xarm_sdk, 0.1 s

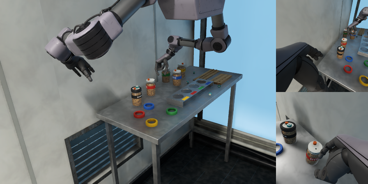R 376 -263 148, -19 26 -95, 91 41 -7, 16, tips 15 25 124, 22 68 125, 5 43 74, -11 40 66, -27 38 59. L 351 331 321, -32 -38 -87, -77 64 0, 96, tips 15 12 123, 26 -105 124, 5 -106 125, -16 -106 122, -40 -102 103. Base. Camera -558 982 687, 63 -67 -39, -75 -66 -7
right.set_servo_cartesian([375.8, -262.5, 147.6, -175.8, -18.5, 112.8])
right.set_gripper_position(139)
right.move_thumb(14.7, 25.1, 124.0)
right.move_index(22.4, 68.2, 125.5)
right.move_middle(5.0, 43.5, 74.0)
right.move_ring(-11.3, 40.2, 65.8)
right.move_little(-27.1, 37.7, 59.4)
left.set_servo_cartesian([351.2, 330.8, 321.1, 179.8, -30.0, -129.8])
left.set_gripper_position(850)
left.move_thumb(15.1, 12.0, 123.1)
left.move_index(25.9, -105.4, 124.4)
left.move_middle(5.0, -106.2, 125.3)
left.move_ring(-16.1, -106.3, 121.7)
left.move_little(-39.7, -102.0, 103.2)
base.move(0.0, 0.0, 0.0)

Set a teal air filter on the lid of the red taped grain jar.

right.set_servo_cartesian([350.9, -294.6, 145.6, -177.7, -11.3, 97.7])
right.set_gripper_position(141)
right.move_thumb(14.8, 25.1, 124.0)
right.move_index(22.0, 68.3, 125.4)
right.move_middle(5.0, 43.5, 74.1)
right.move_ring(-11.3, 40.2, 65.9)
right.move_little(-27.2, 37.6, 58.9)
left.set_servo_cartesian([351.2, 330.6, 321.0, 179.8, -29.9, -129.8])
left.move_thumb(15.0, 11.9, 123.1)
